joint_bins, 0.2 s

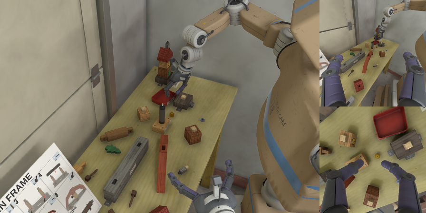R joints 95 64 -115 105 -62 -19 -89, 401 -447 139, 27 -12 -96, -77 -63 -13, 37, tips 0 -28 146, 0 26 146. L joints 2 63 11 135 -48 26 169, 311 177 389, 25 -94 -22, -95 -28 12, 126, tips 0 75 146, 0 -74 147. Torso joints 592. Base. Camera 385 702 1035, 5 -76 -65, -100 -9 3

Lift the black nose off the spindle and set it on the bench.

137 105 133 134 106 127 137 76 128 128 128 128 128 128 129 128 127 127 128 128 128 255 128 128 128 128 128 128 128 128 128 128
